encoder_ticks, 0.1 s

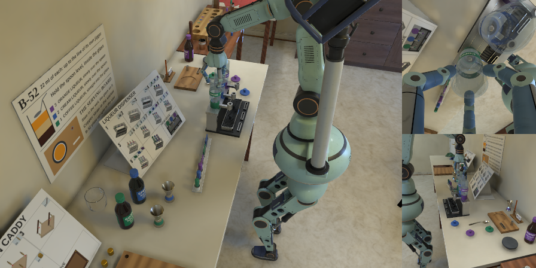R joints 7 1 112 1 60 169, 385 -48 262, 0 1 -100, -100 -4 0, 48, tips 0 -31 146, 28 16 146, -28 17 146. Torso joints 288. Base. Camera 112 1165 1094, 20 -71 -68, -96 -27 0
2132,2058,3318,2064,2734,3976,48,0,-31,146,28,16,146,-28,17,146,288,0,0,2048

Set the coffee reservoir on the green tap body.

2131,2060,3318,2066,2733,3976,46,0,-32,146,29,16,146,-29,17,146,288,0,0,2048
